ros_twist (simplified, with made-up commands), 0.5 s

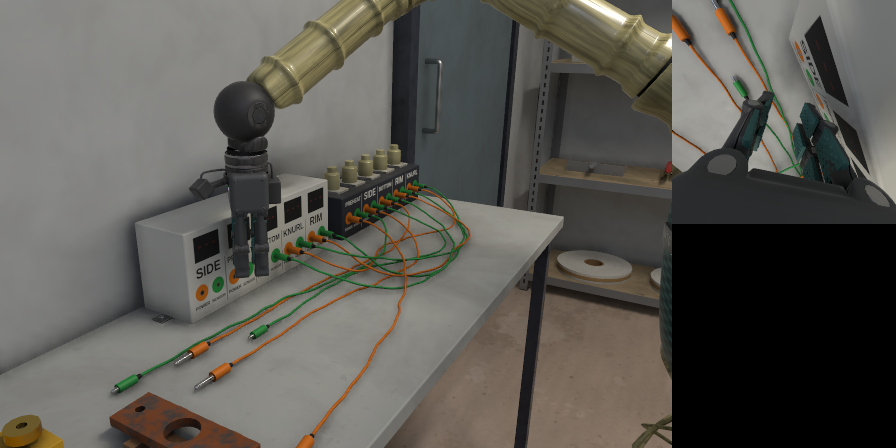R 788 28 93, 2 -1 -100, 49 -87 2, 38. Camera 423 799 433, 26 -91 -32, -96 -28 -1

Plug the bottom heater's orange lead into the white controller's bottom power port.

twist: {linear: {x: 0.036, y: 0.185, z: -0.004}, angular: {x: 0.00, y: 0.02, z: 1.15}}
gripper: {position: 0.056}
